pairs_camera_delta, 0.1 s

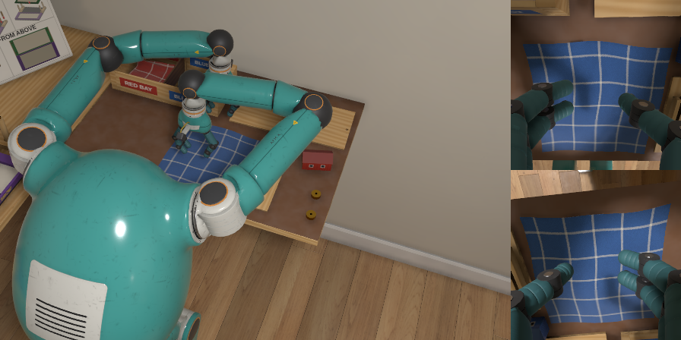R -161 -56 1659, -4 65 76, -93 -31 22, 44, tips 0 -31 146, 12 30 147, -12 30 147. L -102 -177 1768, -4 66 75, 93 30 -22, 44, tips 0 31 145, 12 -30 147, -12 -30 146. Base. Camera 1349, 4 -66 -75

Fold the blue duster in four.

R: position x=+0 y=+2 z=+2 grip=+1 thumb thumb_x=+0 thumb_y=+0 thumb_z=+0 index index_x=+0 index_y=+0 index_z=+0 middle middle_x=+0 middle_y=+0 middle_z=+0 | L: position x=+0 y=+2 z=+2 grip=+1 thumb thumb_x=+0 thumb_y=+0 thumb_z=+0 index index_x=+0 index_y=+0 index_z=+0 middle middle_x=+0 middle_y=+0 middle_z=+0
